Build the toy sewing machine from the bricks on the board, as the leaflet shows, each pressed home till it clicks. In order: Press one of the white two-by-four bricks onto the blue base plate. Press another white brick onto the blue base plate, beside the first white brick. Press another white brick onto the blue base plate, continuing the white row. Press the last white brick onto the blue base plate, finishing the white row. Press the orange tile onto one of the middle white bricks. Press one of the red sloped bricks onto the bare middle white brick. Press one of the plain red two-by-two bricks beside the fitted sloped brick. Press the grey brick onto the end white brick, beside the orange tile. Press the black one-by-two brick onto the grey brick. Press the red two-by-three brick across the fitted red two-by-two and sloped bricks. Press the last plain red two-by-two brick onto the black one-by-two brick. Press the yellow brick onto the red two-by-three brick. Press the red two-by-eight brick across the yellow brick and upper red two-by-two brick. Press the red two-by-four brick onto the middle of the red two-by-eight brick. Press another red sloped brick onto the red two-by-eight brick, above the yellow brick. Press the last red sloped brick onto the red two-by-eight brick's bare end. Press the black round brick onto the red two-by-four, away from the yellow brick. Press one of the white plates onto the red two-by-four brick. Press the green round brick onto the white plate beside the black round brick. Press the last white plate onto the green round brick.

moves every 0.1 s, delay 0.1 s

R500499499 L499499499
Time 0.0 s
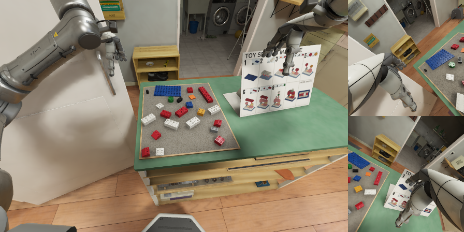C548 R582554356499600500505500600104t509490633i525612635m507613635r489613631e642541281 L445570381500600500495500400104t509510633i525388635m506387635r489387631e378563313

R500497499 L499498499
R499494499e499496502 L500494499e501495501
R499488499e499490502 L500488499e501490501
R500482498e499485502 L499482498e501484501
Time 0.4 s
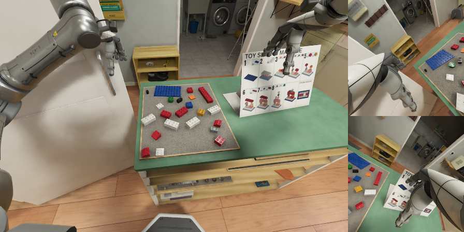C548 R582554356499600500505500600104t509490633i525612635m507613635r489613631e642542281 L445569381500600500495500400104t509510633i525388635m506387635r489387631e378564313

R500478498e499482503 L499478498e502481502
R499474498e498478503 L500473498e502478502
R499476499e498479503 L500475499e502479502
R500480499e499482502 L500480499e501481501
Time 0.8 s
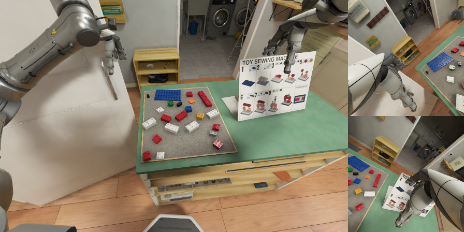C548 R582552356499600500505500600104t509490633i525612635m507613635r489613631e642542281 L445567380500600500495500400104t509510633i525388635m506387635r489387631e378563313

R500481499e499483502 L499481499e501482501
R499482499e499484502 L499482499e502483501
R499480498e499483502 L499481499e502482501
R499478498e499481502 L500479499e502480501
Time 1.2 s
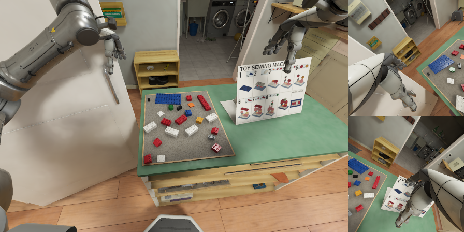C548 R582553356499600500505500600104t509490633i525612635m507613635r489613631e642541281 L444568381500600500495500400104t509510633i525388635m506387635r489387631e378563313

R500476499e499479502 L500477498e501478501
R500478499e499480502 L500478498e501480501
R500480499e499482502 L499479499e502482501
R499479498e499480502 L499478499e502480501
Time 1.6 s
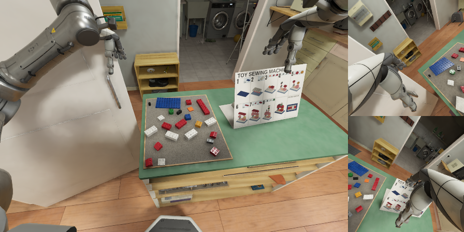C548 R582552356499600500505500600104t509490633i525612635m507613635r489613631e642540282 L445567380500600500495500400104t509510633i525388635m506387635r489387631e378562313

R499477498e499479502 L500478499e501478501
R499478498e499480502 L500479498e501480501
R500479499e499481502 L499479498e502481501
R500478499e499480502 L499477499e502479501
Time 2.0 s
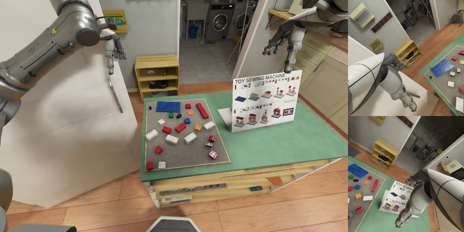C548 R582552356499600500505500600104t509490633i525612635m507613635r489613631e642541281 L445568380500600500495500400104t509510633i525388635m506387635r489387631e378563313

R500477499e499479502 L500476499e501478501
R499478498e499480502 L500478499e501479501
R499478498e499481503 L500479498e501481501
R499478499e499480503 L499478498e501480501
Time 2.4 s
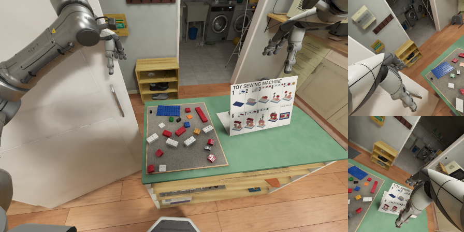C548 R582553356499600500505500600104t509490633i525612635m507613635r489613631e642542281 L445568381500600500495500400104t509510633i525388635m506387635r489387631e378563313

R500480499e499480502 L499480498e501481501
R500484499e500484501 L499485499e501484500
R499490498e500489501 L500490499e501489500
R499495499
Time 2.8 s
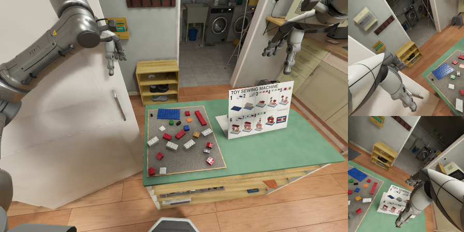C548 R582554356499600500505500600104t509490633i525612635m507613635r489613631e642542281 L445569380500600500495500400104t509510633i525388635m506387635r489387631e378564313

hold
hold
hold
hold
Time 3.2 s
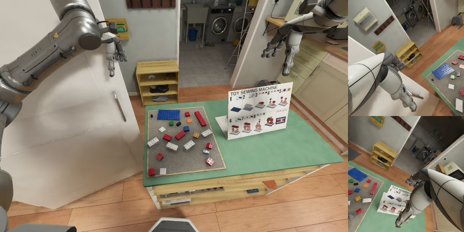C548 R582555356499600500505500600104t509490633i525612635m507613635r489613631e642542281 L445570380500600500495500400104t509510633i525388635m506387635r489387631e378564312

B500499498
B499491488
B498479470
B496467453
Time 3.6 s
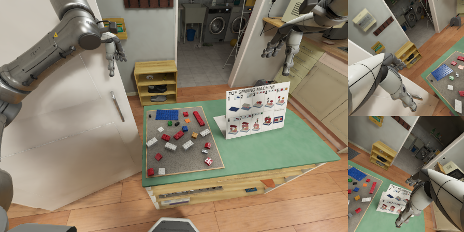C548 R583554356500600500505500600104t509490633i525612635m507613635r489613631e643541282 L445570380501600500495500400104t509510633i525388635m506387635r489387631e378563311

R512501497 B495461444
B495461444
B496468455
B498480473
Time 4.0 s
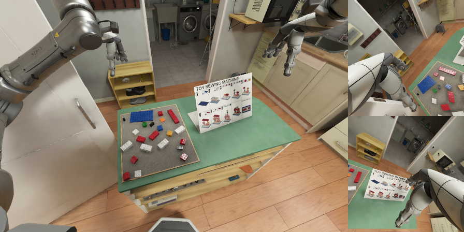C548 R582555356499600500505501600104t509490633i525612635m507613635r489613631e637541283 L445569380499600500494500400104t509510633i525388635m506387635r489387631e372563310

hold
hold
hold
hold
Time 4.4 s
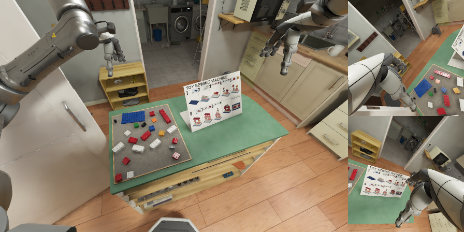C548 R581554356500600500505500600104t509490633i525612635m506613635r489613631e642541282 L443570381500600500495500400104t509510633i525388635m506387635r489387631e378564312

hold
hold
hold
hold
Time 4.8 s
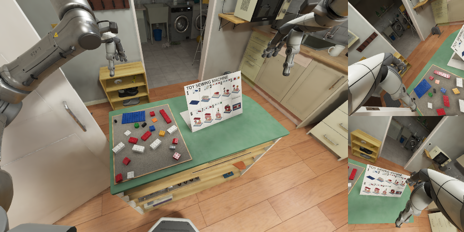C548 R582555356499600500505500600104t509490633i525612635m506613635r489613631e641541281 L445570380500600500494500400104t509510633i525388635m506387635r489387631e377563312

hold
hold
hold
Lr500502500
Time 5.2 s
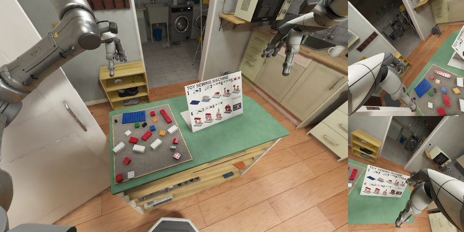C548 R582554356500600500505500600104t509490633i525612635m506613635r489613631e643541281 L445570380500600500495500400104t509510633i525388635m506387635r489387631e379563312

Lr499521500
Li501500500r499555485
Lr500563458
Lr501545444
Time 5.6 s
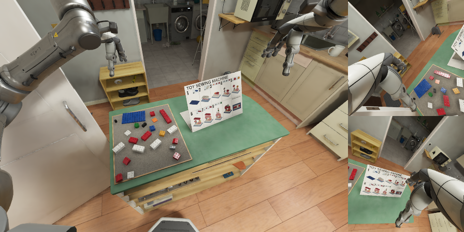C548 R582554356499600500505500600104t509490633i525612635m506613635r489613631e642541281 L445570380500600500495500400104t509510633i525388635m506387635r487427625e378563312

Lr502516457
hold
Lr501500494
R499499498 L500500498t501496501i500502501m500502500r500500498
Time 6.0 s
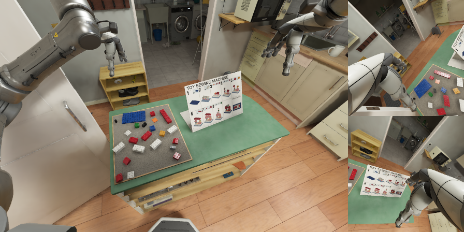C548 R582554356499600500505500600104t509490633i525612635m506613635r489613631e642541281 L445570380500600500495500400104t509510633i526388635m506387635r489456573e378563312

R493496499500499500500 L498507496500502500500t501493501i500506501m500505500
R485492500500498500500 L494517492500504500500i500509500m500508500r500500499
R472487501500497500500 L489533488500506500500t501496500i500509500m500505500
R461484502500496500500 L486546484500508500500t501497499m500505500
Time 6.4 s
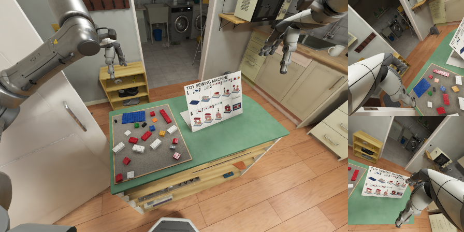C548 R578553356499600499503501600104t509490633i525612635m506613635r489613631e640541283 L443575379500600500491500400092t510503634i526397637m506394635r489457572e376566310

R451481502500495500500 L484556481500510499500t501497500i500499499m500505500
R447480503500494500500e469485536 L483559479500511499500t500499500i500498499m500501500
R449481502500494500500e470479530 L483560478500512500500t500490501i500505500m500505500r500500499
R455482502501495500500 L483559477500512500500t500499500i500501500m500501500r499500500
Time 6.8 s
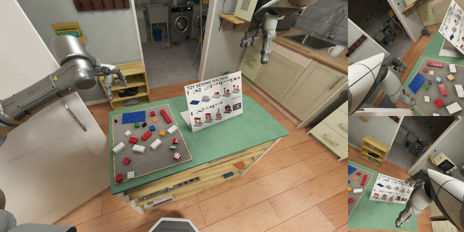C548 R559545358500600499496501600104t509490633i525612635m506613635r489613631e631536297 L437598371500600500476500403086t510500634i526398635m506397635r490457571e367577296

R464484501501496500500 L484559477500512500500t500494500i500503500m500504500r500500499
R471487501500497500500 L484560478500511500500t500503499i500498500m500499500r500500501
R480490500500498501500 L485560479500511500500
R487493500501498501500e491492505 L485560479500511500500
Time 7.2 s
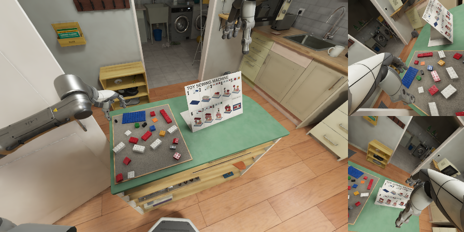C548 R544539359500600499490501600104t509490633i525612635m506613635r489613631e620530306 L431623363500600500460500408080t511496634i526400636m506400635r489457571e360587279

R495496499 L486560479500511500500
L486560480500511500500
L487559481500510499500
L489556483500509500500
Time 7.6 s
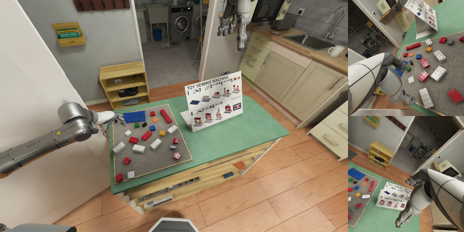C548 R542538360500600500489500599104t509490633i525612635m506613635r489613631e618527308 L424649355500600500446500416083t511498633i526399636m506399635r489457572e357593265

L491549487500507500500
L494541490500505500500
L497529493
L498518496500501500500
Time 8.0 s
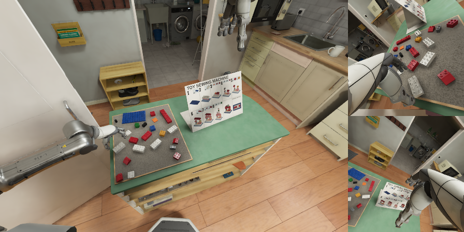C548 R542538360500600500489500599104t509490633i525612635m506613635r489613631e618527307 L421669350500600500438500421083t511498633i526399636m506399635r489457572e358598259

L500508498
hold
L501499499
hold
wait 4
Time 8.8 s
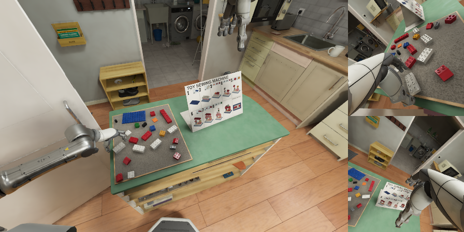C548 R542538360500600500489500599104t509490633i525612635m506613635r489613631e618527308 L420672350500600499438500422083t511498633i526399636m506399635r489457572e359600258

hold
hold
hold
R502499498 L502498498
R503498497
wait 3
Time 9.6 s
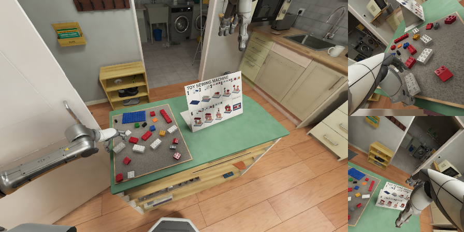C548 R542538359499600500489500599104t509490633i525612635m506613635r489613631e618527307 L420672349500600499438500422083t511498633i526399636m506399635r489457572e359600258

L501504500
L502510500501501501500
L502514500
L501515499
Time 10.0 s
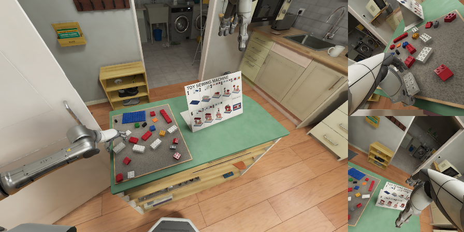C548 R542538359500600500489500599104t509490633i525612635m506613635r489613631e618527307 L421675350500600500437500422083t511498633i526399636m506399635r489457572e360602258

L501513498
L501509498
L500504499
hold
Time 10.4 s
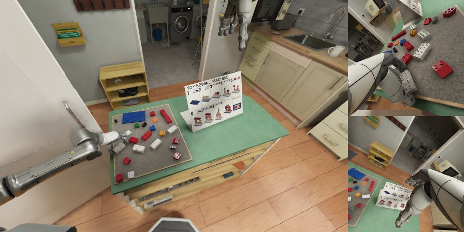C548 R542538359499600500489500599104t509490633i525612635m506613635r489613631e618527307 L421680350500600500437500422083t511498633i526399636m507399635r489457572e361605258

L500501499
hold
L500500499t501497501i500501500m500502501
L500495499t501493501i500504500m500505501
L500490499t502490501i500508500m500509501
Lt502490500i500510500m500511500
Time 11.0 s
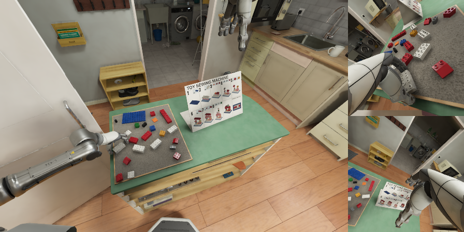C548 R542538359499600500489500599104t509490633i525612635m506613635r489613631e618527307 L421679350500600501437500422079t511496634i526401636m507401636r489457572e361604258

Lt501491500i500511500m500511500
Lt501492500i500511500m500511500
L501499499t500496500i500501500m500503499r500500499
Lt501479497i499506499m500508497r500500497
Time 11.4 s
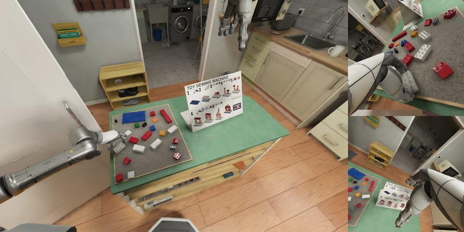C548 R542538359500600500489500599104t509490633i525612635m506613635r489613631e618527307 L421677350500600500437500422060t512488634i526412636m507412636r489457572e361603258

Lt503464492i498513498m500514495
Lt503461490i498517497m499518495r500500497
L501498499t503461490i498521497m499522495r500500497
L500491503500498500500t503462490i499522497r500500497
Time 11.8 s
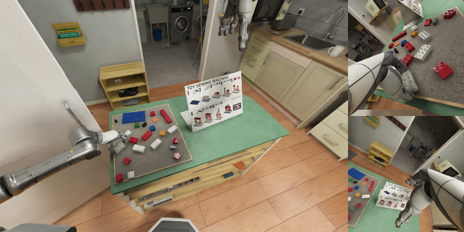C548 R542538359500600500489500599104t509490633i525612635m506613635r489613631e618527307 L421678350500600500437500422057t513485634i525411635m507411635r489457569e361604258

L500484509500496500500t503461490r500500497
L499481524500490500500t503461490i499521497r500500497
R501500499 L499483540500484500500t503460489i498520497r500499497
L499487553500478500500t503460489r500499497
